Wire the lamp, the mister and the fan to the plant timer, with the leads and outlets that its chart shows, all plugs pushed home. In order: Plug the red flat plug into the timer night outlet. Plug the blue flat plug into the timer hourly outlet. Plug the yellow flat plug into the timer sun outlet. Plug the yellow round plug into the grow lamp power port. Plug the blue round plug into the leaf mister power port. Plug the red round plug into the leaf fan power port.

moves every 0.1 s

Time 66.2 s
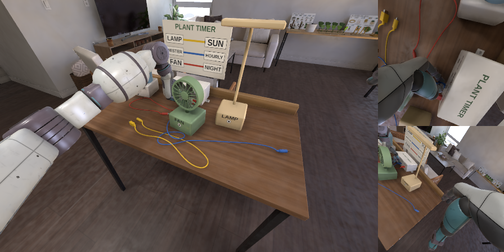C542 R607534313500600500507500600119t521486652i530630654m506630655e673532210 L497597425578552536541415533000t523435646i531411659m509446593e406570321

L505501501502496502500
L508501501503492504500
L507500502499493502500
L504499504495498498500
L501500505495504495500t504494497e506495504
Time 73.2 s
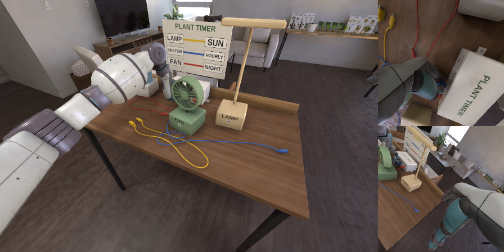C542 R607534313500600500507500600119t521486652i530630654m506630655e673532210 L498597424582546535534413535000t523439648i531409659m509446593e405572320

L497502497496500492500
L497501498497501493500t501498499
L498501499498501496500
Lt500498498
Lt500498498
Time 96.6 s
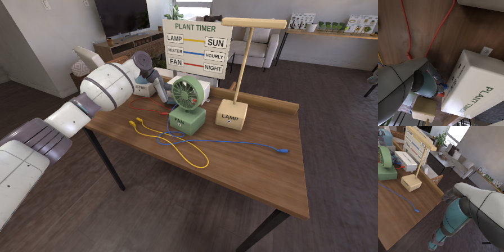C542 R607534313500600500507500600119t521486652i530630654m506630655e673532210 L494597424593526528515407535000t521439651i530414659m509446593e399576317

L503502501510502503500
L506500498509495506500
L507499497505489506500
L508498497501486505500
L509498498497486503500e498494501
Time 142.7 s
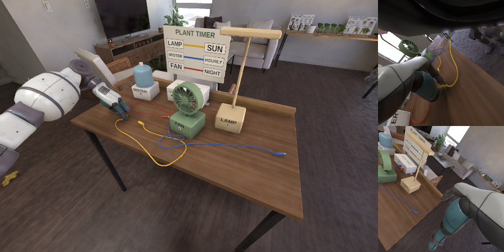C542 R607534314500600500507500600119t521486652i530630654m506630655e672546222 L419614400523596512412515546000t522448651i530422658m509446593e374574301

hold
hold
Lt499516503i500492500
Lt498525504i499492500
Lt497526504i498492500
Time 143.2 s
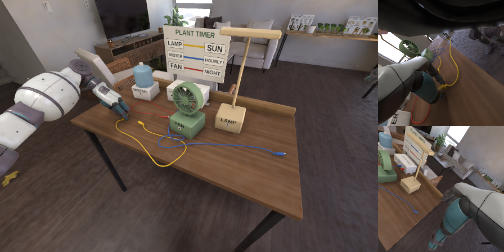C542 R607534314500600500507500600119t521486652i530630654m506630655e671546222 L419613401523596512412515546008t521459653i530416658m509446593e373574302

Lt498528503i500492500
Lt499519502i501497500
Lt501508501
Lt504493500
Lt507480497i500501500
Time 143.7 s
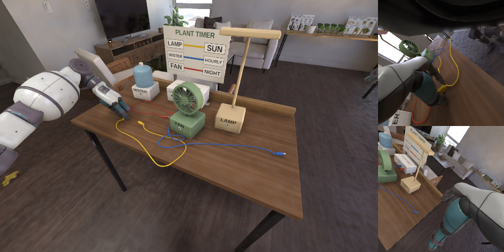C541 R607534314500600500507500600119t521486652i530630654m506630655e671546222 L418613401523597513412514546019t518469655i530412658m509446593e373574301

Lt508474495
hold
L501503500499500499500t505487497
Lt503492498
hold
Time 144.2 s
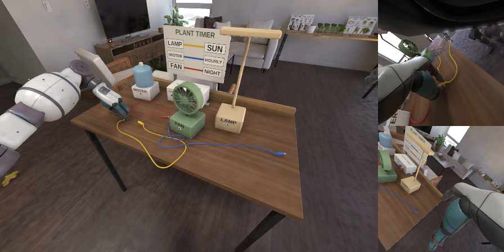C542 R607534314500600500507500600119t521486652i530630654m506630655e672546222 L419614400523596512412515546000t527442650i530412658m509446593e374574301

hold
Li500502500
hold
Li501504500
Li501505499
L500499500i500505499
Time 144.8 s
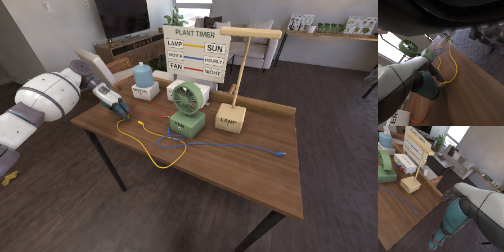C542 R607534314500600500507500600119t521486652i530630654m506630655e672546222 L419614400523596512412516546000t527441650i531413658m509446593e374574301

L500496500
L500493500
L500491500
L500489500
L500488500
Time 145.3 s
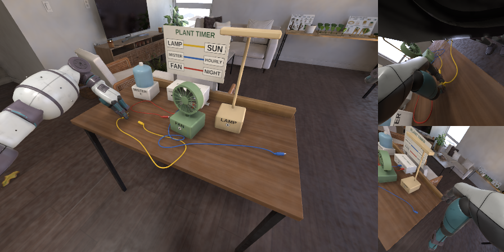C542 R607534314500600500507500600119t521486652i530630654m506630655e672546222 L419610401523596512412516546000t527441650i531413658m509446593e373573302

L501491499498494501500
L501495499496487502500
L500497500495482503500e486499488
L500497500495481502500
L501496500494481501500
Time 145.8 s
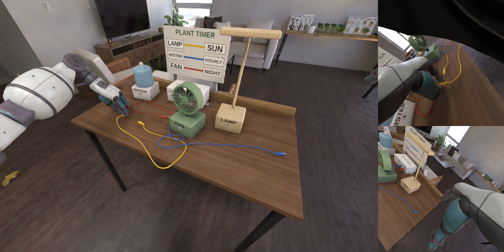C542 R607534314500600500507500600119t521486652i530630654m506630655e672546222 L419607400517598510404514524000t527441650i531413658m509446593e369572298

L501497499494481501500
L501498499494482501500
L501499499494482501500
L500497499495481500500e486497487
L500497499495481500500
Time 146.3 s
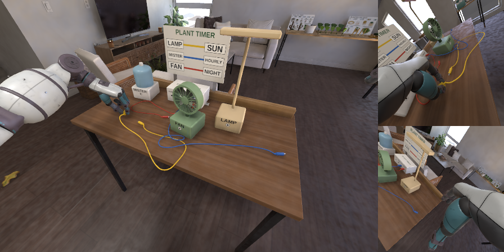C542 R607534314500600500507500600119t521486652i530630654m506630655e672546222 L419606400512599504401513489000t527441650i531413658m509446593e363572292

L500498499495481499500
L501499499494482498500
L500498499494482498500
L500498498495482498500
L501498498495481498500
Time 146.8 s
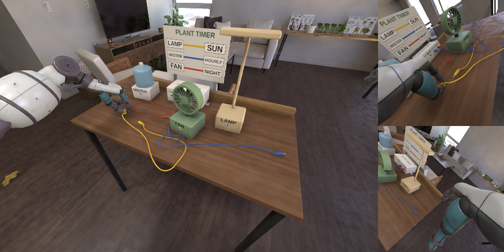C542 R607534314500600500507500600119t521486652i530630654m506630655e672546221 L419605399514599498411512456000t527441650i531413658m509446593e357572285

L500499498495481498500
L500499498495482497500e488494487
L499499498495482497500
L500498498495481496500
L500499497496481496500
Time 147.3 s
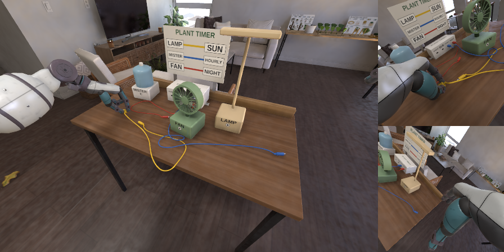C542 R607534314500600500507500600119t521486652i530630654m506630655e672546222 L420604398520598494432509427000t527441650i531413658m509446593e352569279

L500499497496482496500
L500499497496482496500
L500500498496481495500
L500500497497481495500
L500499497497482495500
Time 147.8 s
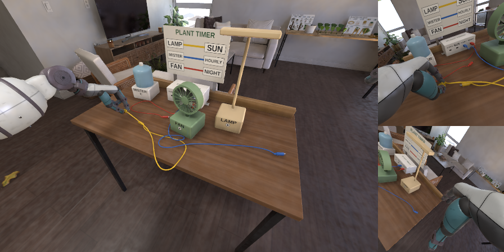C542 R607534314500600500507500600119t521486652i530630654m506630655e672546222 L420604397530595495461508408000t527441650i531413658m509446593e347568272

L500499496498482495500
L499500497498481494500
L500500496498481494500
L500500496498482494500e492494488
L501501496499482494500
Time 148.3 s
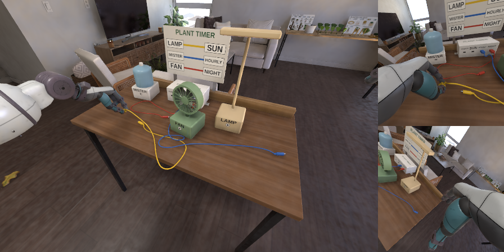C542 R607534314500600500507500600119t521486652i530630654m506630655e672546222 L421603395540591503494506400000t527441650i531413658m509446593e343565266

L500501496499481494500
L501500496500481494500
L501500496500481494500
L501501496500482495500
L501501496501482495500
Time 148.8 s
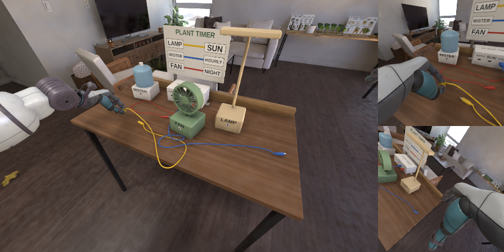C542 R607534314500600500507500600119t521486652i530630654m506630655e672546222 L421603394547587517528504404000t527441650i531413658m509446593e340565261

L501502496501481494500
L501501496501481494500
L501502495501481494500
L502502495502482495500
L502502495503482495500e504509502
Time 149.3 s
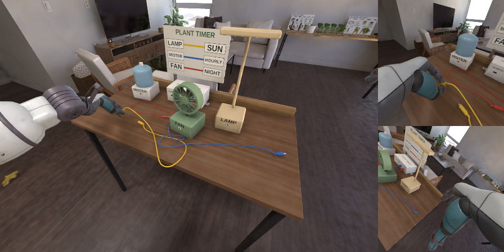C542 R607534314500600500507500600119t521486652i530630654m506630655e672546222 L421603392547581536558502419000t527441650i531413658m509446593e341569259

L503503496503481495500e505511504
L503503496503481496500
L503504496503481496500
L503504496503481496500
L503504497504481496500
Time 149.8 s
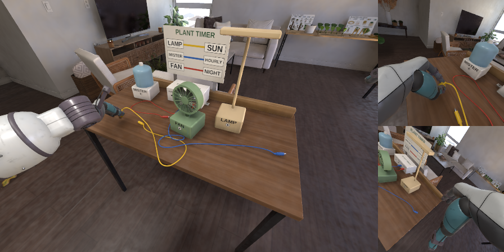C542 R607534314500600500507500600119t521486652i530630654m506630655e672546222 L422604391539574555582500443000t527441650i531413658m509446593e344577261

L503504497504481497500
L504505497504481497500e517521515
L504504498505481497500
L504505498505481498500
L503505498505481498500
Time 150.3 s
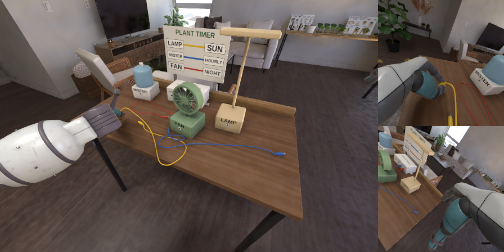C542 R607534314500600500507500600119t521486652i530630654m506630655e672546222 L423605390522565572596497473000t527441650i531413658m509446593e353588268

L503505499504484499500
L502504500503488499500
L502503501501493500500
hold
L500500500
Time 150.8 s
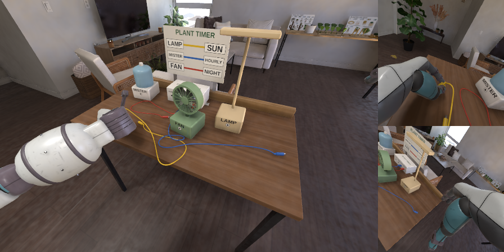C542 R607534314500600500507500600119t521486652i530630654m506630655e672546222 L423606390510562578600496491000t527441650i531414658m509446593e360595273

hold
hold
hold
L497500498498506501500e488489493
L494499496496513502500
L492497494496517503500
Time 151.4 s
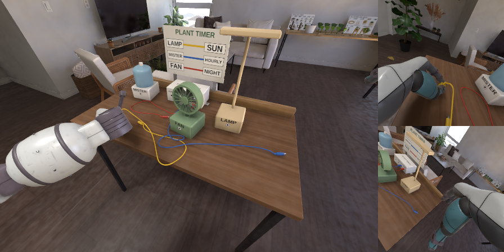C542 R607534314500600500507500600119t521486652i530630654m506630655e671546222 L422606389515564575598498483000t527441650i531414658m509446593e356591270

L493497495495519503500
L493497496495520504500
L493497497495520503500e474467478
L493497497495520504500
L493497497496520504500
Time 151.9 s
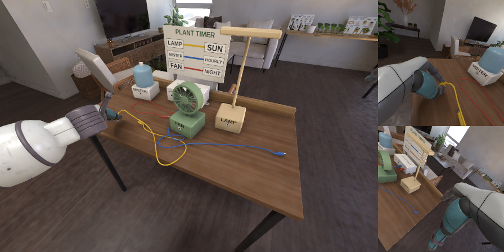C542 R607534314500600500507500600119t521486652i530630654m506630655e672546222 L420606386533572561587502451000t527441650i531413658m509446593e343577260

L493498497496520504500
L493498498496520505500
L493498498497520505500
L493498498497519505500
L493498499498519505500
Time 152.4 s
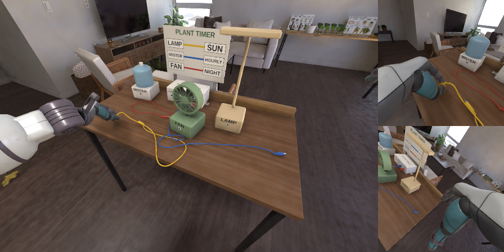C542 R607534314500600500507500600119t521486652i530630654m506630655e672546222 L417606384544579543565505424000t527441650i531413658m509446593e337566251

L494498499498520505500
L494500500498520505500
L493500500499519506500
L493500501500519506500
L494500501500520506500e498489499
